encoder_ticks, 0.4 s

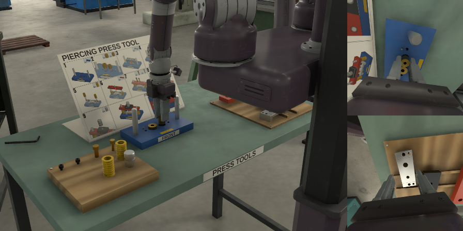R joints 39 41 54 95 -2 -10 52, 255 -344 38, 1 0 -100, 100 2 1, 58. L joints -23 71 13 76 0 21 110, 466 16 32, -1 0 -100, -100 5 1, 23. Torso joints 885. Base. Camera -466 813 594, 67 -61 -42, -68 -73 -2
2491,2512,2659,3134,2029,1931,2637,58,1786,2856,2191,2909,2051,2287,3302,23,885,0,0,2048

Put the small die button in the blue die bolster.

2489,2514,2658,3132,2031,1934,2637,58,1788,2896,2191,2876,2064,2275,3287,0,885,0,0,2048
